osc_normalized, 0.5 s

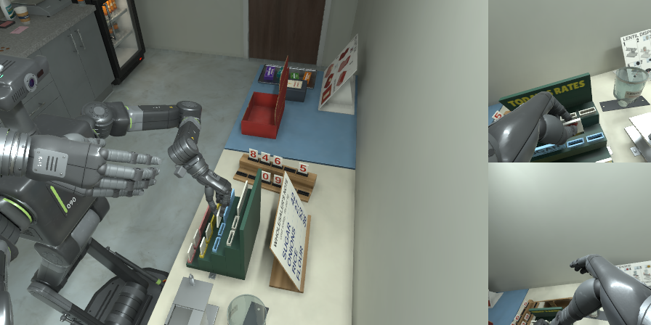R 410 -154 730, 20 78 -60, 97 -23 3, 96, tips 15 -12 123, 21 106 124, 4 106 125, -13 107 122, -28 104 102. L 449 113 250, 10 -38 -92, -99 -16 -4, 0, tips 15 -39 125, 16 -54 126, 7 -44 64, -10 -41 58, -21 -41 53. Base. Camera 710 -496 1106, -20 69 -70, 96 27 -1

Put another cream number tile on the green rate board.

[-0.003, -0.002, 0.000, 0.000, 0.000, 0.000, -1.00, 0.000, 0.000, 0.000, 0.000, 0.000, 0.000, 0.000, 0.000, 0.000, 0.000, 0.000, 0.000, 0.000, 0.000, 0.000, 0.003, -0.204, -0.220, 0.005, -0.010, -0.031, 1.00, 0.000, 0.000, 0.000, 0.000, 0.000, 0.000, 0.000, 0.000, 0.000, 0.000, 0.000, 0.000, 0.000, 0.000, 0.000, 0.000, 0.000, 0.000]
